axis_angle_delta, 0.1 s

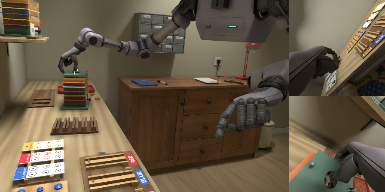R 531 -602 185, 0 2 -100, 89 -45 -1, 31, tips 15 23 124, 22 68 126, 5 69 125, -12 42 56, -28 40 51. L 472 388 185, 43 30 -85, -90 25 -36, 0, tips 32 -78 94, 26 -110 121, 5 -40 64, -11 -38 59, -27 -36 54. Base. Camera 927 622 396, -58 -77 -26, -81 59 5

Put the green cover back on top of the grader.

right position: 0.0 0.0 -0.4; gripper: 1.6; thumb: 0.2 2.0 -0.5; index: -0.1 -1.1 -0.3; middle: 0.0 -1.0 -0.3; ring: 0.0 0.0 0.0; little: 0.0 0.0 0.0
left thumb: 0.0 0.0 0.0; index: 0.0 0.1 0.0; middle: 0.0 0.0 0.1; ring: 0.0 0.0 0.0; little: 0.0 0.0 0.0
base: 0.0 0.0 0.0
